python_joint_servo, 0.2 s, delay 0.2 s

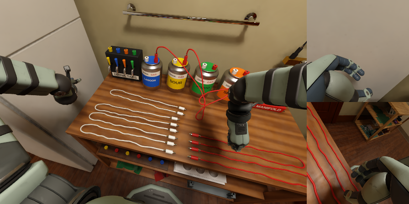R joints 150 -3 11 113 23 -60 160, 394 -219 126, 23 -7 -97, -93 -30 -20, 26, tips 12 20 104, 20 58 105, 6 59 105, -8 34 55. L joints 156 36 -11 122 37 42 92, 504 506 173, 91 7 -41, 15 -97 19, 27, tips 13 -20 104, 20 -59 105, 5 -59 106, -8 -34 55. Torso joints 594. Base. Head 14 50. Camera 129 25 583, 62 15 -77, 24 -97 0
right.servo_j([2.624, -0.058, 0.188, 1.973, 0.396, -1.051, 2.787])
right.gripper.move(0.026)
right.move_thumb(0.012, 0.020, 0.104)
right.move_index(0.020, 0.058, 0.105)
right.move_middle(0.006, 0.059, 0.105)
right.move_ring(-0.008, 0.034, 0.055)
left.servo_j([2.726, 0.628, -0.186, 2.121, 0.650, 0.737, 1.607])
left.gripper.move(0.027)
left.move_thumb(0.013, -0.020, 0.104)
left.move_index(0.020, -0.059, 0.105)
left.move_middle(0.005, -0.059, 0.106)
left.move_ring(-0.008, -0.034, 0.055)
torso.move(0.594)
base.move(0.000, 0.000, 0.000)
head.move(0.240, 0.872)

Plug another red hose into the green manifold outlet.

right.servo_j([2.624, -0.057, 0.186, 1.974, 0.396, -1.050, 2.786])
right.move_ring(-0.008, 0.034, 0.056)
left.servo_j([2.725, 0.626, -0.184, 2.122, 0.653, 0.737, 1.610])
left.move_thumb(0.012, -0.019, 0.104)
left.move_middle(0.006, -0.060, 0.105)
base.move(0.004, 0.016, 0.001)
head.move(0.238, 0.872)
